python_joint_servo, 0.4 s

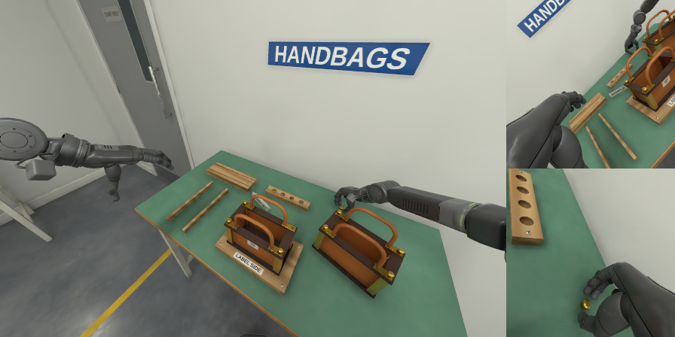R joints 85 50 -114 66 97 -25 1, 604 -368 815, 0 0 -100, 97 26 0, 28, tips 15 25 124, 24 68 125, 6 68 125, -10 40 66, -21 39 60. L joints 124 84 -107 114 112 -57 -17, 418 309 1102, 12 -13 -98, -70 70 -17, 96, tips 16 25 115, 21 -120 115, 4 -120 117, -13 -121 113, -28 -116 93. Torso joints 305. Base. Camera 95 4 1409, 79 4 -61, 4 -100 0
right.servo_j([1.484, 0.871, -1.981, 1.159, 1.695, -0.434, 0.017])
right.gripper.move(0.028)
right.move_thumb(0.015, 0.025, 0.124)
right.move_index(0.024, 0.068, 0.125)
right.move_middle(0.006, 0.068, 0.125)
right.move_ring(-0.010, 0.040, 0.066)
right.move_little(-0.021, 0.039, 0.060)
left.servo_j([2.169, 1.466, -1.869, 1.983, 1.961, -0.999, -0.303])
left.gripper.move(0.096)
left.move_thumb(0.016, 0.025, 0.115)
left.move_index(0.021, -0.120, 0.115)
left.move_middle(0.004, -0.120, 0.117)
left.move_ring(-0.013, -0.121, 0.113)
left.move_little(-0.028, -0.116, 0.093)
torso.move(0.305)
base.move(0.000, 0.000, 0.000)

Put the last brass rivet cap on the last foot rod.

right.servo_j([1.482, 0.869, -1.981, 1.157, 1.695, -0.434, 0.017])
right.gripper.move(0.013)
right.move_thumb(0.015, 0.033, 0.124)
right.move_index(0.024, 0.060, 0.125)
right.move_middle(0.006, 0.060, 0.125)
right.move_ring(-0.010, 0.040, 0.065)
right.move_little(-0.021, 0.039, 0.059)
left.move_thumb(0.015, 0.026, 0.114)
left.move_middle(0.004, -0.121, 0.117)
left.move_ring(-0.013, -0.120, 0.113)
left.move_little(-0.028, -0.117, 0.093)
